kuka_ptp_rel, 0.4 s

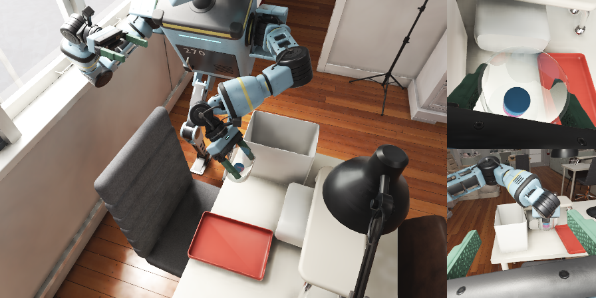R joints 83 29 -10 117 -74 74 -25, 461 -106 1160, 10 99 -11, 99 -8 15, 110. L joints 137 27 -116 89 68 -105 -47, 610 302 927, 22 72 -66, 97 -26 4, 79. Torso joints 344. Camera 1159 403 1669, -61 -19 -77, -30 95 1

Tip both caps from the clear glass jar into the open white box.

R: PTP_REL {A1 0.15, A2 -0.01, A3 -0.01, A4 -0.07, A5 0.01, A6 0.02, A7 0.05}
L: PTP_REL {A1 7.65, A2 11.79, A3 5.91, A4 8.87, A5 10.14, A6 3.32, A7 -0.73}
L: GRIP(68.9)
